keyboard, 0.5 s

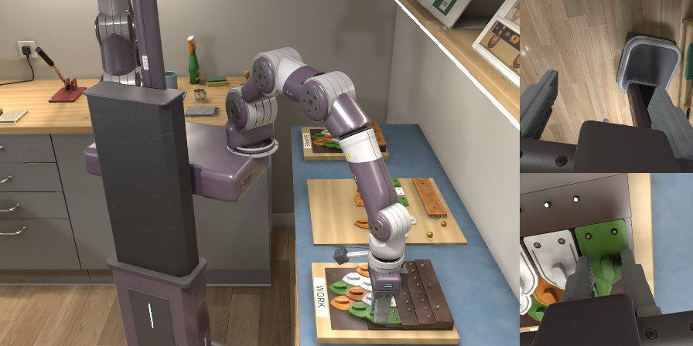R 232 800 862, 0 100 1, -3 1 -100, 30. L -439 586 1733, 0 100 0, 92 0 -39, 94. Base. Camera 849, -1 47 88, 100 3 0

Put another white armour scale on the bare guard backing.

R> d18 r46 w45 q13 z32
